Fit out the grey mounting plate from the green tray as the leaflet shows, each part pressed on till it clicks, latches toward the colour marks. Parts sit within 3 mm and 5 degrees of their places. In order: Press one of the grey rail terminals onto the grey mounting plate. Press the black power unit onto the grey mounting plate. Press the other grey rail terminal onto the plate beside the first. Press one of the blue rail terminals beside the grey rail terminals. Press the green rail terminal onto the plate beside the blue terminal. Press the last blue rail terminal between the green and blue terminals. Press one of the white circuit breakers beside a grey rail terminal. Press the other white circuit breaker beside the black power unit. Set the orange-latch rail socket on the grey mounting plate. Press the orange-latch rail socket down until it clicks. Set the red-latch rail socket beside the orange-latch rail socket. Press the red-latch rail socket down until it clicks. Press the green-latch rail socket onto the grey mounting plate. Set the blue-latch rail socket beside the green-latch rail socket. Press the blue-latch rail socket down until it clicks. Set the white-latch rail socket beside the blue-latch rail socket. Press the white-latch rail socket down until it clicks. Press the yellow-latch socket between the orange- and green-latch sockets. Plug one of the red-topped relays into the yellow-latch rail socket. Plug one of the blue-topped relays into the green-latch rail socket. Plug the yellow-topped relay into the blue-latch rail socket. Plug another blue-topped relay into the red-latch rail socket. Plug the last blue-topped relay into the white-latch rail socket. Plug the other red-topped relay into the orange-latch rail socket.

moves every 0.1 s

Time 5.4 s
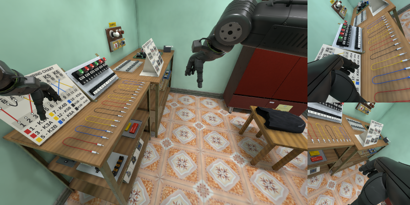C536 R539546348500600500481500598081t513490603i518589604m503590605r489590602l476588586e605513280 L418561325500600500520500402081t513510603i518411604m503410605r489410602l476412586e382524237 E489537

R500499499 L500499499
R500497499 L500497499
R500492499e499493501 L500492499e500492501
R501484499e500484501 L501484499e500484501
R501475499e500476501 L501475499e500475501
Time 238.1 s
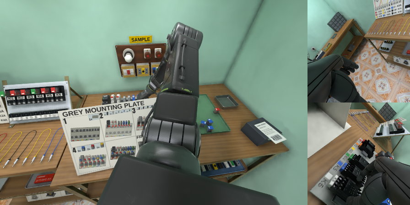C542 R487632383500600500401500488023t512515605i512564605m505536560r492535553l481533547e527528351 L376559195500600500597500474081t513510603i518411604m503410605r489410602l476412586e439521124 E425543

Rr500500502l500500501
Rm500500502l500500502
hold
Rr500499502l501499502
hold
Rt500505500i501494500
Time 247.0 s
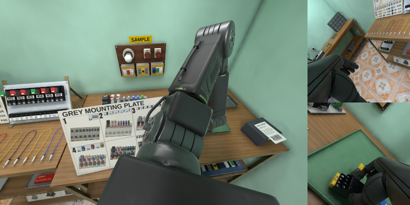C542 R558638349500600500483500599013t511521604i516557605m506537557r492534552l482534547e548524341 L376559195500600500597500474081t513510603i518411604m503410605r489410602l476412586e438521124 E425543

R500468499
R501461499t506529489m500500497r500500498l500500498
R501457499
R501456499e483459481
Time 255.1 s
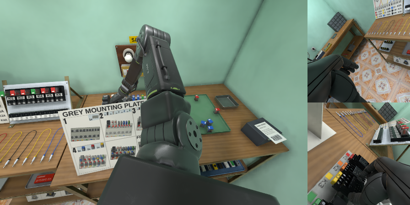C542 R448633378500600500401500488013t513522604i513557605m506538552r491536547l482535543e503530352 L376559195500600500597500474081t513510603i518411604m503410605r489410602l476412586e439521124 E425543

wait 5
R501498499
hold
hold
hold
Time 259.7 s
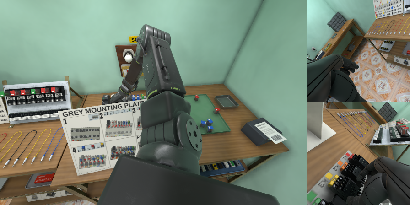C542 R448632378500600500401500488023t512515604i512564605m506537562r491535555l482532549e503530352 L376559195500600500597500474081t513510603i518411604m503410605r489410602l476412586e439521124 E425543

hold
Ri500494500
Rt500504500i500494500
Rt500504500i500494500
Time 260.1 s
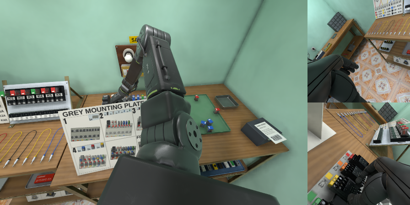C542 R448632378500600500401500488014t512520604i512557606m506537562r491534555l482532550e503530352 L376559195500600500597500474081t513510603i518411604m503410605r489410602l476412586e439521124 E425543

Rt500504500i500494500
Rt500504500i501494500
Rt500504500i501494500
Rt500504500i501494500
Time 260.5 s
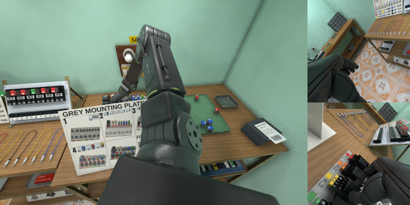C542 R448632378500600500401500488006t513525604i513550606m506537562r491534555l482532550e503530352 L376559195500600500597500474081t513510603i518411604m503410605r489410602l476412586e439521124 E425543

Rt500504500i501494500
Rt500505500i501494499
Rt500505500
Rt500505500
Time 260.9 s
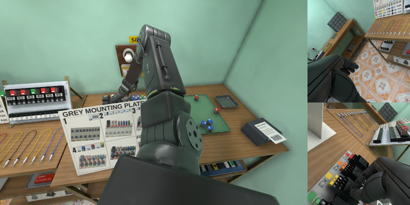C542 R448632378500600500401500488000t513530605i514542605m506537562r491534555l482532550e503530352 L376559195500600500597500474081t513510603i518411604m503410605r489410602l476412586e439521124 E425543

Rt500505500
R501500499t500505500
R501502499t500503499i500498499
R501504499t501508497i501492497m500500498r500500499l501501499
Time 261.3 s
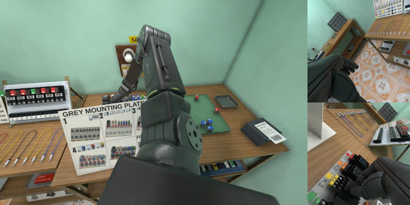C542 R448632378500600500401500488000t512533605i514543605m506537562r491534555l482532550e503530352 L376559195500600500597500474081t513510603i518411604m503410605r489410602l476412586e439521124 E425543

R501506499t501505498i501494498m500500497r500500498l501501498
R501506499r500500497
R501506499m500500497l500500498
R501507499r500501498
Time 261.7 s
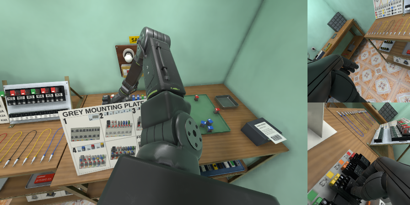C542 R448634379500600500401500488000t513533605i515542605m506537559r492534553l482533547e503532353 L376559195500600500597500474081t513510603i518411604m503410605r489410602l476412586e439521124 E425543

R501509499t501509497i501492497l500501498
R501511500t501510497i501492497m500500497r500500498
R501512500r500500498l500501498
R501514501r500500498
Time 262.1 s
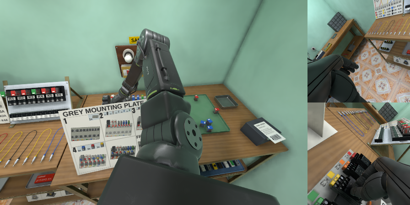C542 R448635379500600500401500488000t512532605i515540604m506537556r492534550l482534545e502533354 L376559195500600500597500474081t513510603i518411604m503410605r489410602l476412586e438521125 E425543

R500501501m500500498r500500498l500500498
R501501501r500501498l500501498
Rm500501498
Rt501511496r500501499
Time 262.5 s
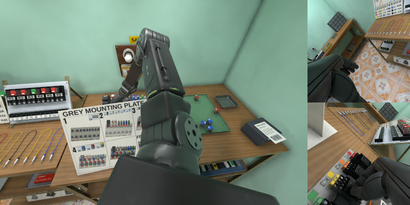C542 R448635379501600500401501488000t513532605i514540605m506537554r492535548l482535543e503532353 L376559195500600500597500474081t513510603i518411604m503410605r489410602l476412586e439521124 E425543

Rr500501499
hold
R501500500
R501498500
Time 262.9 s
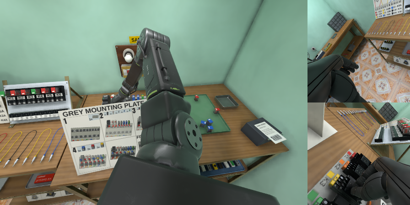C542 R448635379500600500401500488000t512533605i514540605m506538553r492536547l482535543e503532353 L376559195500600500597500474081t513510603i518411604m503410605r489410602l476412586e439521124 E425543

R501496500
R501494499
R501493499
R500495498
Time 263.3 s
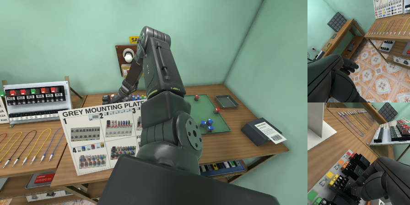C542 R449633378500600500401500488000t512533604i514541605m506538553r492536547l482535543e503531352 L376559195500600500597500474081t513510603i518411604m503410605r489410602l476412586e439521124 E425543

R498497499
R497499499
R497500499
R498502499
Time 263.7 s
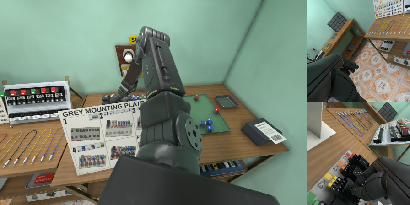C542 R447633378500600500401500488000t512533604i514541605m506538553r492536547l482535543e503531352 L376559195500600500597500474081t513510603i518411604m503410605r489410602l476412586e439521124 E425543

R500504499t501504499i501497499
R501506499m500499502r500500501l501499501
R501506499t501504498i501497499m500499503r500499502l501499502
R500506499m500499503r500499503
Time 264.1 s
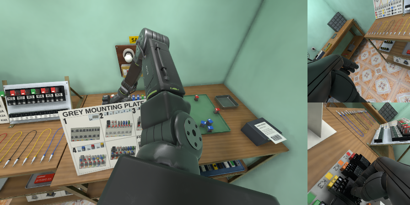C542 R447635378500600500401500488000t512533604i515541605m506537555r492535549l482534544e502532353 L376559195500600500597500474081t513510603i518411604m503410605r489410602l476412586e439521124 E425543

R501508499t501506498i500496499l500499502
R502510499t502510497i501493497l500500501
R502512500m500500499r500501498l500500499
R501513500t502510498i501491497m500500498
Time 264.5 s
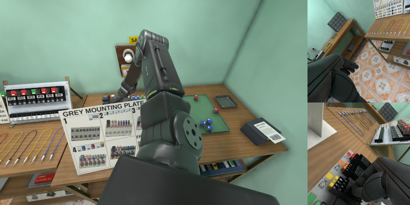C542 R446636379500600500401500488000t510534604i515540605m506537556r492535549l482534545e501534354 L376559195500600500597500474081t513510603i518411604m503410605r489410602l476412586e438522125 E425543

R501516501500500500500t502508498i500494498
R500501502t503507499i500496499m500501500r499500500
R501502502t504509498i501494498m500500501r500499501l500500501
Rt504508498
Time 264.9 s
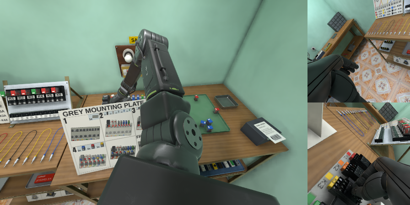C542 R447635379500600500401500488000t511534605i514541605m506537555r492535549l482534544e501533353 L376559195500600500597500474081t513510603i518411604m503410605r489410602l476412586e438521124 E425543

Rt503506499i501496499m500499502r500500502l500500502
Rm500500503r500500502
Rt502506498i501497499r500500502l501499502
Rt502505498i501498499m500500502r500499502
Rm500500502l500499502
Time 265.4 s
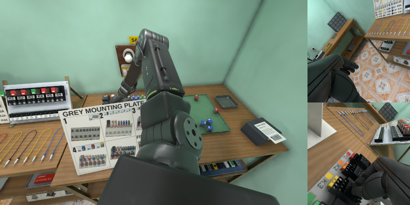C542 R447635379500600500401500488000t511534604i515541605m506537558r492534552l482533547e502533353 L376559195500600500597500474081t513510603i518411604m503410605r489410602l476412586e439521124 E425543

R501502500l500500501
Rt502503499i500499500r500500501l500500501
Rt501503499m500500501r500500501
Rt501505498i500497499
Rt502510496i501492496m500500498r500501498l500501498
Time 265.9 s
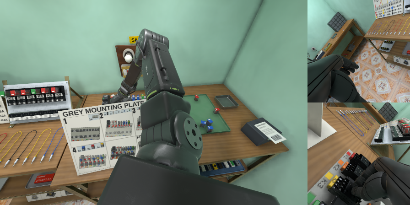C542 R447635379500600500401500488000t511534604i515542605m506537560r492534553l482533548e502533353 L376559195500600500597500474081t513510603i518411604m503410605r489410602l476412586e439521124 E425543

R502497499r500500498
R503493499t502510497m500500497r500500498
R506490500m500500497r500500498l501501498
R512489500i499492497r500500498e503488497
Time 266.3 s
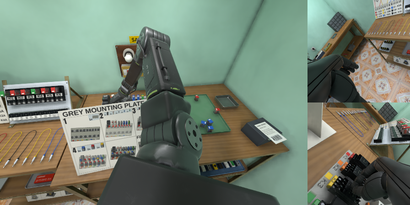C542 R448634378500600500401500488000t511536604i517542605m506537556r492535550l482534545e503531352 L376559195500600500597500474081t513510603i518411604m503410605r489410602l476412586e439521124 E425543

R521491502m500500498r500500498l500501498e506488497
R528495503t503509498i500491497m500500498r500500498l500500498
R531498504i501490496m500500498r500501498l500500498
R529500503t503510497m500501498
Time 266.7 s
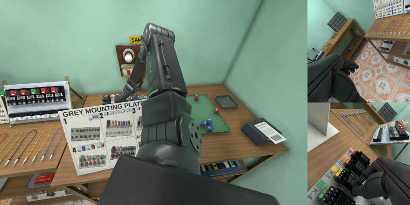C542 R456632380500600500401500488000t510535605i514542605m506537554r492535548l482535543e506529352 L376559195500600500597500474081t513510603i518411604m503410605r489410602l476412586e439521124 E425543

R521502502t503505498i501495498
R512503501t503504498i501496499m500500501r500500501l500500501
Ri501496499m500499503r500500502l500499502
Rl500499502
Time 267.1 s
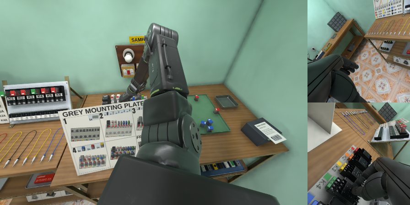C542 R460633380500600500401500488000t510535604i515542605m506537555r492535549l482534544e509529352 L376559195500600500597500474081t513510603i518411604m503410605r489410602l476412586e439521124 E425543

Rm500500502r500500502l500499502
Ri501497499
Rm500500501
hold
R501500499t502504499
R501502499t502503499i500499499m500500501r500499501l501500501
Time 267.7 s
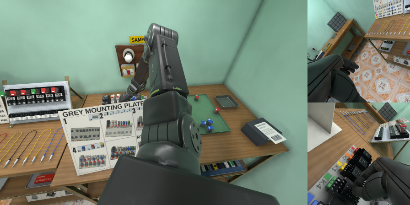C542 R460633380500600500401500488000t510534604i516541605m506537557r492535550l482533546e509529352 L376559195500600500597500474081t513510603i518411604m503410605r489410602l476412586e439521124 E425543

R501505499
R501506499t502503499i500500499m500500502r500499501
R501507499t502502499i500502500m500500502r500500502l500500502
R501506499m500500502
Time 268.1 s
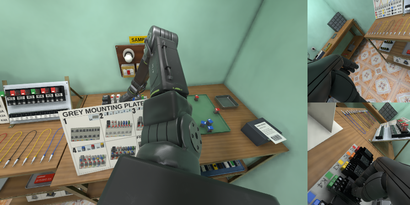C542 R460635380500600500401500488000t511533604i516541605m506537559r492534552l482533547e509531353 L376559195500600500597500474081t513510603i518411604m503410605r489410602l476412586e439521124 E425543

R500506499i500501500
R500508499t502508498i501496499
R501510499t502510498i500495498m500500498r500500498l500500498
R501513500
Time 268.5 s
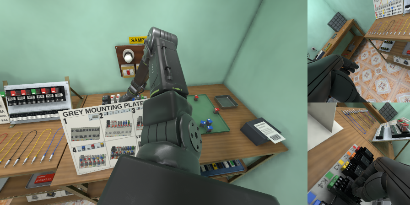C542 R459636381500600500401500488000t509534604i516540605m506537559r492534552l482533547e508532354 L376559195500600500597500474081t513510603i518411604m503410605r489410602l476412586e438522125 E425543

R500501501t503510497i500493497m500500497r500500498
Rt504510497m500500497r500500498l501501498
Rr499500498
Rm500500498r499500498l500501498
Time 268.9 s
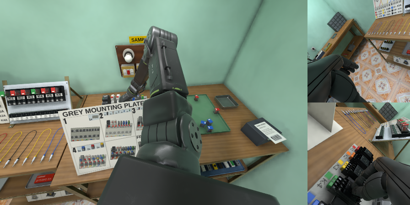C542 R460635380500600500401500488000t510535604i516541605m506537555r492534550l482534545e509531353 L376559195500600500597500474081t513510603i518411604m503410605r489410602l476412586e438521124 E425543

R501501499t503511497i500492497m500500498r500500498l500500498
Rr500501498l500500498
Rm500501498
R501496499t503503498i500498499m500500501r500500501l500500501
R502490500t503491500i499513502m500500505r500500503l501499504
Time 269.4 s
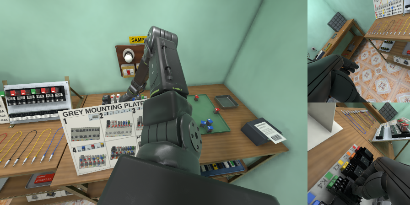C542 R460635380500600500401500488000t509535604i516540605m506537553r492535548l482534543e509531353 L376559195500600500597500474081t513510603i518411604m503410605r489410602l476412586e439521124 E425543

R510483500499502499500t503480501i498521502m500499507r500499507l500499504
R520479500497506497500t502482500i498522501m500499506l500499505
R534480500495511495500i498517499m500500505
R545484500493514493500i499506498r500500502
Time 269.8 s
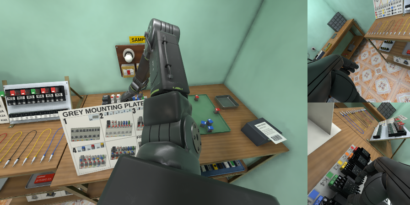C542 R465630380502600497400502493019t512517604i514562606m506536561r492534555l482533549e510525351 L376559195500600500597500474081t513510603i518411604m503410605r489410602l476412586e439521124 E425543

R554489501491517492500l500500501
R561492502490520492500t501500500
R566495502489521492500
R568496502489523493500
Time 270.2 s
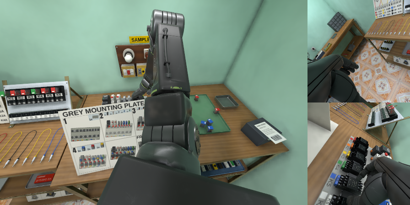C542 R483627380509599486401511513022t512516604i513563605m506537563r492534556l482533550e513519348 L376559195500600500597500474081t513510603i518411604m503410605r489410602l476412586e439521124 E425543

R570498502489523494500
R572499501490523494500
R573500501491523495500
R574500501492524496500
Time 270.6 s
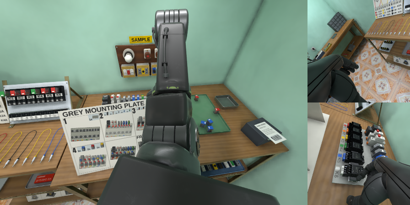C542 R505626381509596472409519536021t513516604i513563605m506537563r492534556l482533550e517518348 L376559195500600500597500474081t513510603i518411604m503410605r489410602l476412586e439521124 E425543

R574500501493524498500
R574500500495523499500e515513504
R574499500497522499500
R574499500499522499500
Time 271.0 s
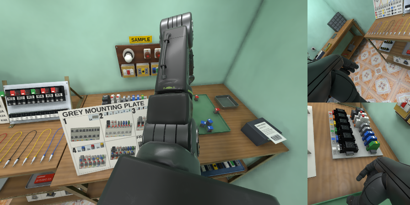C542 R526626381503594465419523555021t513516604i513563605m506537563r492534556l482533550e522522349 L376559195500600500597500474081t513510603i518411604m503410605r489410602l476412586e439521124 E425543

R574499500502522499500
R574500499504522499500
R574500499506522499500
R574500498507521498500
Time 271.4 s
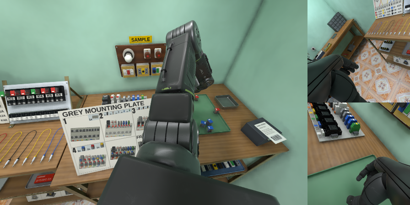C542 R552626381494594467438522575021t513516604i513563605m506537563r492534556l482533550e529529350 L376559195500600500597500474081t513510603i518411604m503410605r489410602l476412586e438521124 E425543

R573500498508521497500
R572500498510520496500
R571500498511520495500
R569501498512520494500
